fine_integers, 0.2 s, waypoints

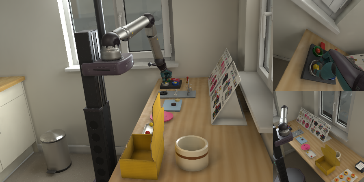R 262 567 49, 1 0 -100, 21 98 0, 7, tips 15 32 125, 15 64 126, 7 44 68, -10 41 60, -22 40 55. Base. Camera 692 -1524 719, -30 90 -32, 96 28 -10
26213,56707,4872,3285,31192,28,682,1521,3190,12483,1504,6383,12594,676,4361,6827,-1019,4117,6031,-2178,3971,5471,0,0,0

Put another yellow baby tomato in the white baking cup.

26224,56707,4869,3288,31192,23,717,1521,3090,12483,1504,6483,12594,670,4368,6826,-1029,4135,6016,-2143,3969,5460,2,-11,0
